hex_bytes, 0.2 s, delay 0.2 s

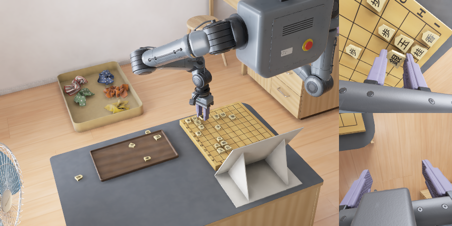R 342 1111 1889, -30 95 13, -41 -25 88, 94. L 77 1235 1646, 0 100 0, -71 0 71, 32. Base. Camera 1305, -4 59 81, 100 7 0

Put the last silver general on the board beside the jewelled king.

800800800800800800000800800800800800800BA4800800800
